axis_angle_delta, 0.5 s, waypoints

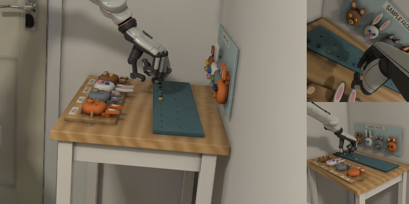R 662 -77 44, -1 1 -100, 87 -48 -1, 7, tips 24 47 155, 25 87 157, 9 62 105, -14 57 94, -30 56 84. Base. Camera -7 -1598 460, 40 87 -28, 92 -39 8

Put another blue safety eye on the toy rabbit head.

position: 3.8 -1.3 -2.6; rotation: -0.07 -0.04 -1.00 12.3; gripper: 0.6; thumb: 0.0 0.0 0.0; index: 0.0 0.0 0.0; middle: 0.0 0.0 0.0; little: 0.0 0.0 0.0
base: 0.0 0.0 0.0
